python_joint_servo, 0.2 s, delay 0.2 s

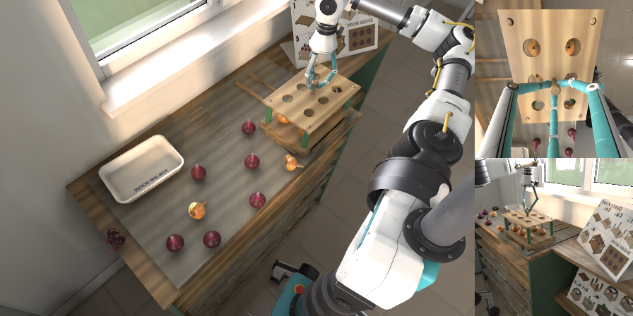R joints 98 93 -88 98 -86 101 48, 379 -517 197, -5 5 -100, -74 67 7, 10, tips 0 -10 198, 11 6 199, -10 6 199. Torso joints 363. Base. Camera 136 308 969, 32 -46 -83, -83 -56 -1
arm.servo_j([1.717, 1.617, -1.534, 1.703, -1.510, 1.761, 0.836])
arm.gripper.move(0.010)
arm.move_thumb(0.000, -0.010, 0.198)
arm.move_index(0.011, 0.006, 0.199)
arm.move_middle(-0.010, 0.006, 0.199)
torso.move(0.363)
base.move(0.000, 0.000, 0.000)

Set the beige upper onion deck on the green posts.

arm.servo_j([1.711, 1.619, -1.538, 1.704, -1.511, 1.750, 0.835])
arm.gripper.move(0.000)
arm.move_thumb(0.000, -0.001, 0.195)
arm.move_index(-0.009, -0.002, 0.190)
arm.move_middle(0.010, -0.002, 0.191)
